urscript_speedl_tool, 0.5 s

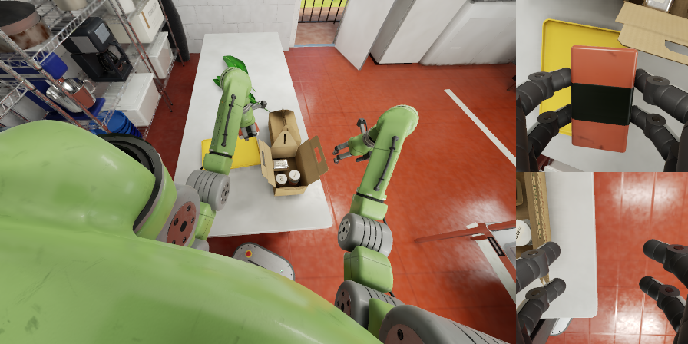R 356 571 391, -2 97 24, 100 0 8, 69, tips 18 -43 147, 18 43 146, -18 43 146, -18 -43 146. L -43 552 514, 8 97 22, 32 18 -93, 45, tips 19 31 147, 18 -30 146, -18 -30 146, -18 31 146. Base. Camera 824, 0 87 49, 100 0 0

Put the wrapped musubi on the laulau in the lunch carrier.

speedl(in_tool([0.000, 0.001, 0.000, 0.00, 0.00, 0.00]), a=5) # right
rq_move(114) # right
set_thumb([0.000, 0.000, 0.000]) # right
set_index([0.000, 0.000, 0.000]) # right
set_middle([0.000, 0.000, 0.000]) # right
set_ring([0.000, 0.000, 0.000]) # right
speedl(in_tool([0.191, 0.114, 0.059, -0.05, 0.06, 0.26]), a=5) # left
rq_move(193) # left
set_thumb([0.000, 0.000, 0.000]) # left
set_index([0.000, 0.000, 0.000]) # left
set_middle([0.000, 0.000, 0.000]) # left
set_ring([0.000, 0.000, 0.000]) # left
set_base([0.000, 0.000, 0.000])
